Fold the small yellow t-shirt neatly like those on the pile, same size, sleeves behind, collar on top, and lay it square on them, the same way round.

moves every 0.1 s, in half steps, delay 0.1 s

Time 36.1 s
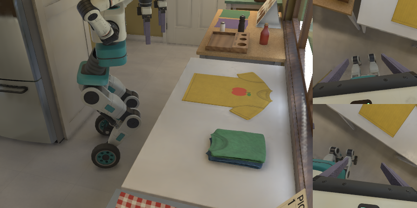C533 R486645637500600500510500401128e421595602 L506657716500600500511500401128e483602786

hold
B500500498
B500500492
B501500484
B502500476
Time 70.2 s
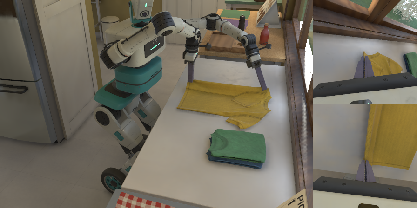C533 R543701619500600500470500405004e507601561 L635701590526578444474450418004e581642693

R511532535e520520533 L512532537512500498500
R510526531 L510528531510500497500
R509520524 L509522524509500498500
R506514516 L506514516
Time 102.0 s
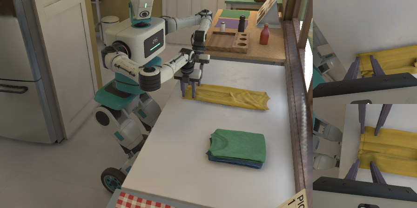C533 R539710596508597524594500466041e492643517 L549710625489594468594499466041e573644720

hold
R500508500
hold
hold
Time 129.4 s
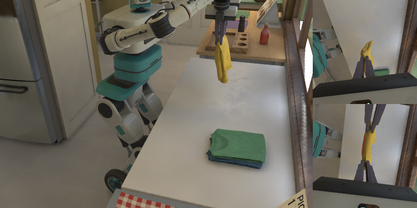C533 R570632583504599517595501470008e505596541 L580632613493598480595500470007e575598694

R502500499
hold
hold
hold
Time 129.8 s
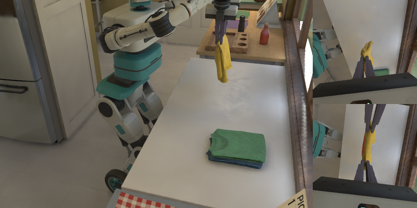C533 R570632583504599517595501470008e505595540 L580632613493598480595501470007e575597695

hold
B500500498
B499500493
B497500486
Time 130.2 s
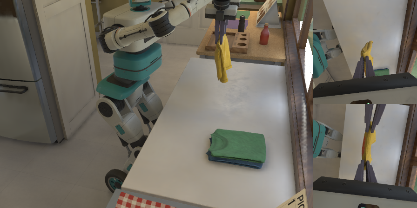C533 R570632582504599517595501469008e505594540 L579632612493598480595501469007e575597694

B495500478
L499498498 B494500471
R499500498 B493500464
L499500498 B492500457
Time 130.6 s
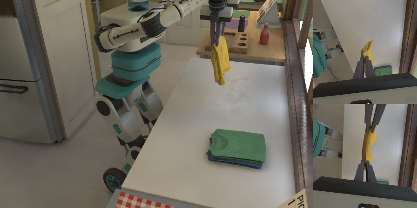C533 R563632575505599516593501462008e497594539 L575632605491598481593501462007e577596688

R499500498 B490501450
B489501444
B488501439
R499498498 B487501434
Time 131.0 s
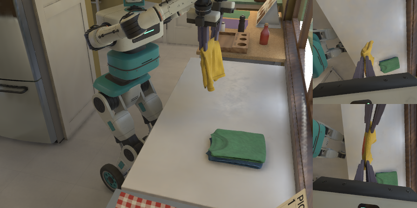C533 R548632562508599515585501448008e478595537 L564632589488598482585501448007e579596672

L499500498 B487501430
B486501426
B485501423
B485501421
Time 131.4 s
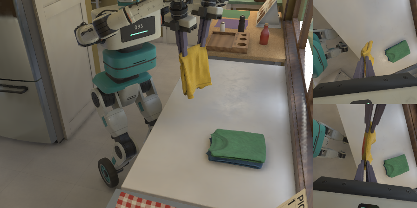C533 R523632549511598513572501430008e450595540 L545632572485598485572501430007e579596650

R498500501 B485501420
B485501419
B484501419
L500498500 B484501420
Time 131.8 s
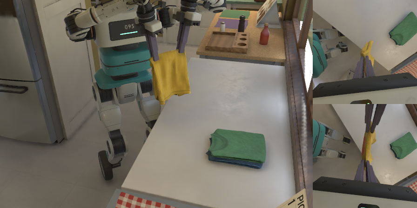C533 R493632541514598510552501414008e420595550 L520632557482598490552501415007e572596625

B485501422
B486501425
B486501428
B487501431
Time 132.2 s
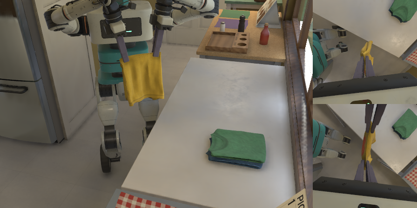C533 R463632540516598506530501405007e394595567 L494632550480598494530501405007e560596602

B487501435
B488501440
B490500446
L503500500 B491500452
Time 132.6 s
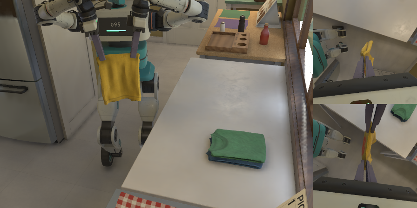C533 R440632546517598503511501401007e376595586 L471632549479598498511501401007e546596587

R502500499 B492500458
B493501465
B495500473
B496500480
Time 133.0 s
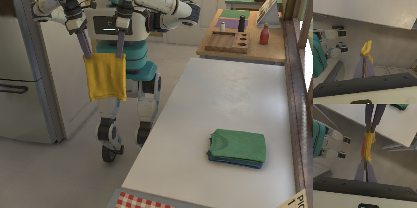C533 R426632551517598501498501400007e367595600 L457632550479598501499501400007e535596578

B498500488
R502500499 L503500500
B505500500
B514500500
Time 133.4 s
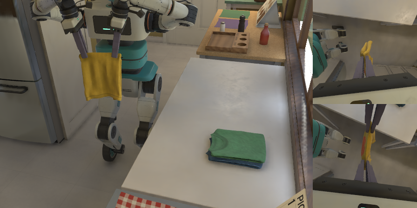C533 R423632552517598500495501400007e365595604 L454632551479598501496500400007e532596576

B524500500
B533500500
B541500500
B548500500
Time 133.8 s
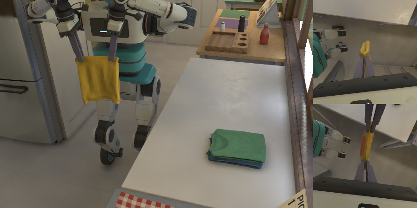C533 R420632541517599500495501400007e363595595 L451632539479598501496500400007e530596567

B554500500
B559500500
B563500500
R500500500 B566500500
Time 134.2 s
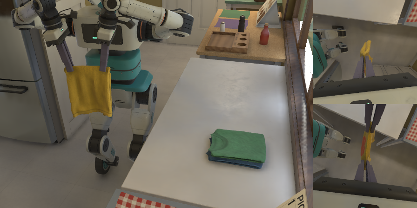C533 R414632516517599500495501400007e357595572 L445632515479598501496500400007e524596544

B567500501
B566500501
B563500500
B560500500
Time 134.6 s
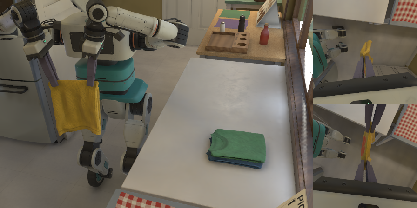C533 R407632487517599501495501400007e350595542 L439632486479598502496501400007e517596515

B556500500
B550500500
B543500501
B535500501
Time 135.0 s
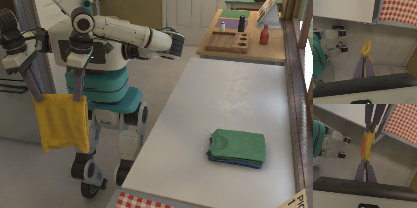C533 R401632464517598501495501400007e344595518 L433632462479598502496501400007e511597490

B526500500
B517500500
B508500500
B502500502
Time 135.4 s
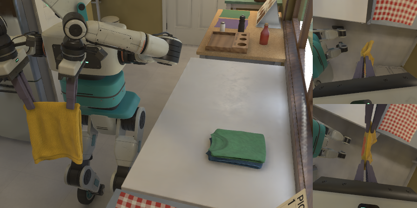C533 R399632453517598501496502400007e342595506 L431632452479598502496501400007e509597478

B501500508
B503500515
B506500522
L502500499 B508500529
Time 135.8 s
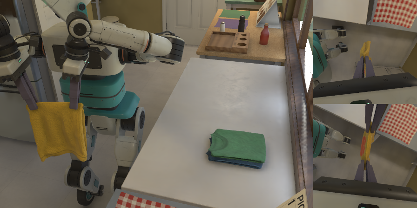C533 R403632452517598501499501400007e343595503 L434632452479598501499500400007e511596479

R502500499 L503500500 B509500535
B510501541
B511501547
B513501552
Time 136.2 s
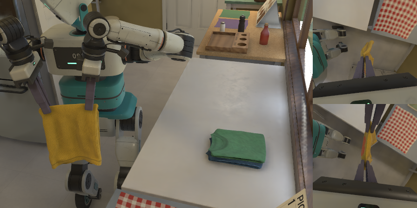C533 R416632446517598503510501401007e350595490 L448632449479598498511500401007e519597485

B514500557
R500500500 B515500562
L501500502 B516501567
B517502570
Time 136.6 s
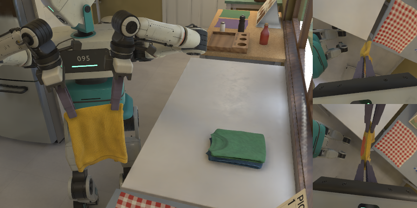C533 R438632440516599506528501404007e365595472 L469632449479598494529500404007e532597497

R503500500 L503500500 B518501573
B518501576
B519501579
L501500502502498499500 B519502580
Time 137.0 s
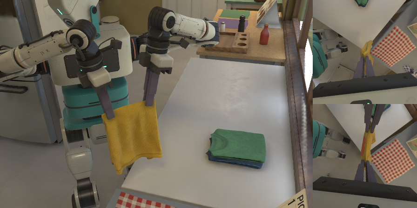C533 R468632438514599510550501413007e388594453 L495632454481598490550500413007e546597515

B520502581
B520502582
B520501582
B519501581
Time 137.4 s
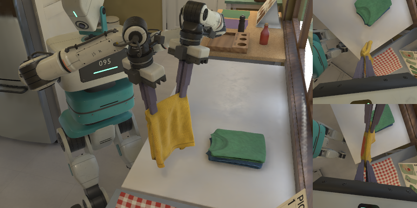C533 R499632445511599513570501429007e418594439 L522632467485598486571501429007e555596538

B519501580
B519502578
B518502576
B517501573
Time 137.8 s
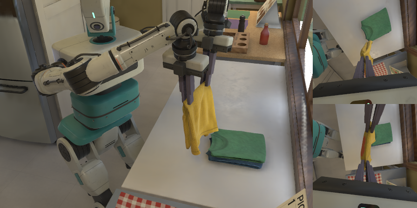C533 R527632458508599515585501448007e451594432 L543632485489598483586501449006e558596562

B517501570
L499498498 B516501566
B515501561
B514500557
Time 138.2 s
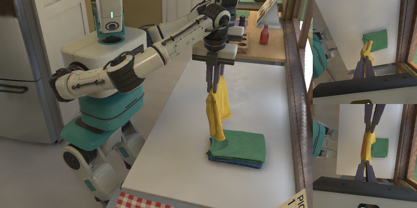C533 R548632475504599517595502468007e479594433 L558632505493598481595501468006e556596584

B513500552
R499500498 B511501546
B509501540
B508500535
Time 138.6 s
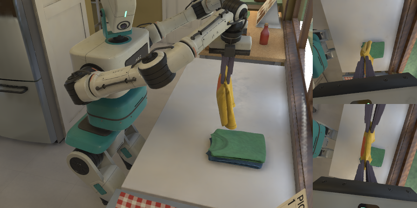C533 R561632489502599517598501483007e500594438 L566632521496598480599501483006e551596599

R499498498 L499500498 B507500528
R500500497 B505500521
B504500515
R499500498 L499498498 B502500508
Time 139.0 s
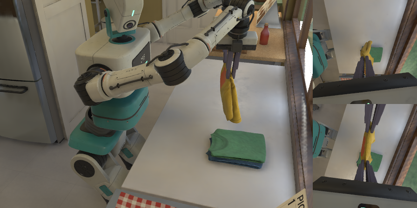C533 R566632498500599517600501491007e511595442 L569632529497598479600501491006e547596607

hold
hold
L500500500
hold
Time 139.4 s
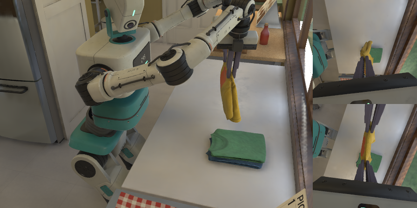C533 R567632498500599517600501491007e513595443 L569632530498598480600501492006e547596608

hold
hold
hold
hold
hold
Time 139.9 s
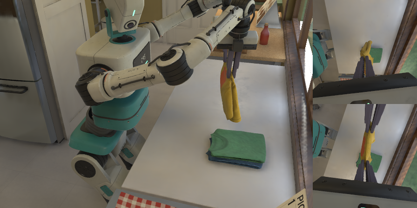C533 R567632498500599517600501491007e513595443 L569632530498598480600501492006e547596608

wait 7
R492500496 L495500497500500500500
R484502493500502500500 L486502493500502500500
R474502488500504500500 L477502488500504500500
R469504484500504500500 L474504485500504500500
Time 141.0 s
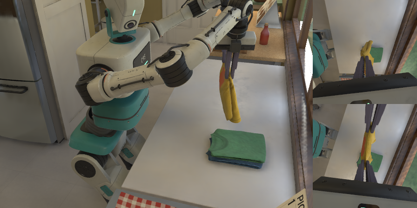C533 R564632497501599517600501490007e512595441 L567632529497598479600501491006e547596608

R467506486500504500500 L473506483500504500500
R467506486500504500500 L472508485500506500500
R467508486500504500500 L473508486500506500500
R466510487500504500500 L473510486500504500500
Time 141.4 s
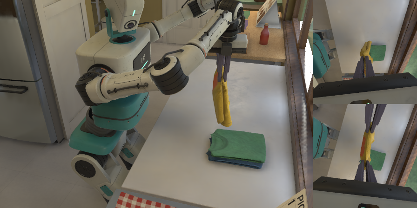C533 R557634494502599517599500487007e509596433 L561634525497598480599500487006e547596607

R468510487500504500500 L473510486500504500500
R468510487500504500500 L473510486500504500500
R468510487500506500500 L473512486500506500500
R468510487e478498474 L474512488
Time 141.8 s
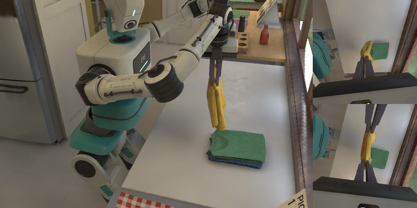C533 R550636491504598517599499483007e505598425 L555636522497598480599500483006e548596605

R466514487501504502500e478502474 L473514486500504500500
R463516487500504503500 L470516486500504500500
R463518487498504501500 L470518486498504501500
R466518487500504500500 L471520488498504501500
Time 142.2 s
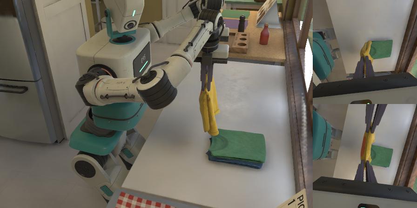C533 R542639488504599517598500480007e500599419 L549639519496598480598500480006e548597604

R470522489501504502500 L474522488500504500500
R473524489501504502500 L477522488500504500500
R479524491500504500500 L484524490500506500500
R488526495500504500500 L489526493
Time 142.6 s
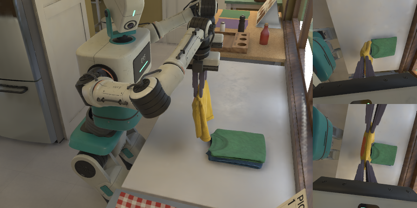C533 R536645485504598517597500476007e496602413 L543644516495598480597500476006e549598602

R493530495 L495532497500502500500
R496536495 L499536498e503510503
R499540498 L500540497
R499540498498502501500 L500538497500502500500
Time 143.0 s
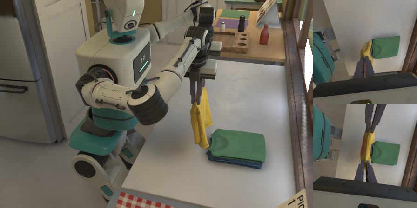C533 R534652484505598517597500475007e494605411 L542652515495598480597500475006e550601602

R500534497 L502534499
R505524496 L506526498
R518518493e500506497 L518518493
R531512490e504502502 L532510491
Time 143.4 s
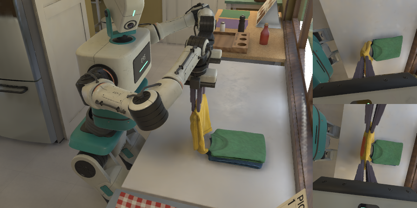C533 R535659484504599516597500474007e495609410 L543659514495598480596500474006e551604602

R538508489 L538508489
R538506489 L538506489
R536504490 L538504489
R536502490 L536502490
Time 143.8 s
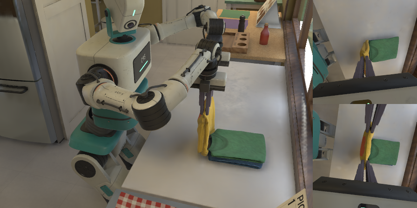C533 R543661481504599517597501474007e496610411 L552660512494598480596500474006e552606600

R536502490 L536502490
R535502489 L535504489
R534504490 L534504490
R534506490 L534506490
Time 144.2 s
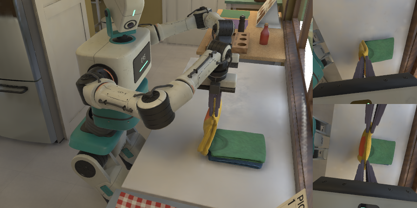C533 R551661479504599517597501474007e499611413 L559661510494598480596500474006e553607597

R535510489 L534508490
R534512490 L534510490
R529510491e505498506 L532512491
R525510492 L526510494
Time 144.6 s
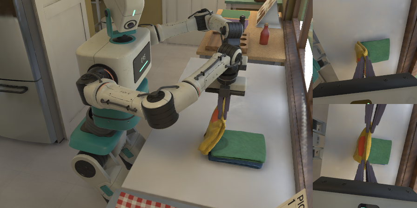C533 R559663477504599517597501474007e502612416 L567663508494598480596500474006e554609594

R519506495 L519508495
R513506497 L512506495
L506502498
R502500499
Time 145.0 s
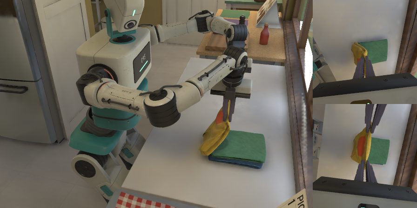C533 R562665476504599517597501474007e503612417 L571665507495598480596500474006e555610592

hold
hold
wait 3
R506502498 L507500499
R513502497 L513502497
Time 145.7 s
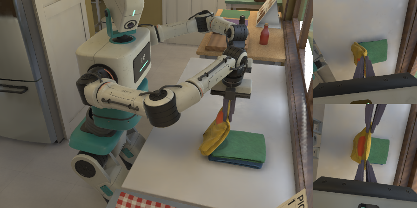C533 R563665476504599516597500474007e503612417 L571665507495598480596500474006e555610592

R520504493502500499500 L520506493
R525508492 L525508492
R526508494 L525508492
R526510494 L526508494
